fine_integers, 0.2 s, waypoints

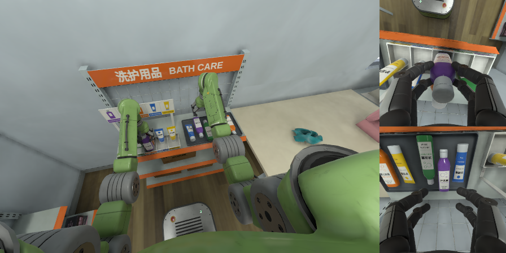R 632 -203 191, 21 0 -98, -1 100 0, 55, tips 18 -36 147, 18 36 147, -18 36 147, -18 -36 147. L 534 157 141, 0 0 -100, -11 99 0, 32, tips 19 24 146, 18 -24 146, -18 -22 146, -18 22 146. Base. Camera 107 -16 778, 58 -13 -80, -21 -98 0
63207,-20305,19077,-123,29333,51,5532,1842,-3580,14661,1842,3552,14679,-1842,3553,14679,-1842,-3552,14680,53394,15722,14080,1693,-31347,-70,3231,1857,2385,14592,1842,-2446,14591,-1842,-2171,14573,-1842,2234,14587,0,0,0

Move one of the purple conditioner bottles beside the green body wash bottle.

63186,-20316,19079,-123,29329,56,5540,1842,-3565,14676,1842,3589,14683,-1842,3589,14683,-1842,-3588,14684,53363,15709,16039,1696,-31332,-61,1705,1860,883,14091,1842,-146,13792,-1842,-72,13776,-1842,132,13786,3,-20,1
